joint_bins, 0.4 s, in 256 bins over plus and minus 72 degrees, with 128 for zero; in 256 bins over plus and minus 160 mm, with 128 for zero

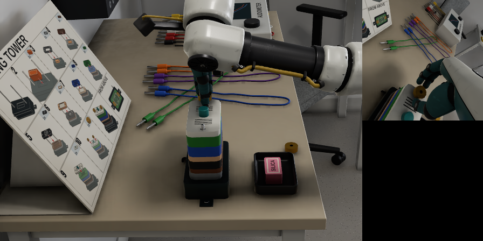R joints 45 0 62 -38 -105 81, 566 -340 1001, 0 1 -100, -4 -100 -1, 27, tips 15 26 124, 24 68 125, 6 68 125, -10 43 56, -22 41 51. Torso joints 424. Base. Camera 599 524 1441, 1 -87 -50, -100 3 -8

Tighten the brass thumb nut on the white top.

108 141 168 170 151 52 88 128 127 128 128 128 128 128 128 128 128 128 132 128 128 131 128 128 128 128
